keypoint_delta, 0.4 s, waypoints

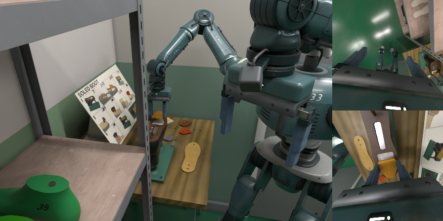R -41 505 956, 0 100 1, -98 0 18, 45. L 147 233 343, 0 100 0, -66 0 75, 110. Base. Camera 730, 0 45 89, 100 1 0

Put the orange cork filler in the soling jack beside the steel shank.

R501506489491500500511501499 L500500500 B500500500
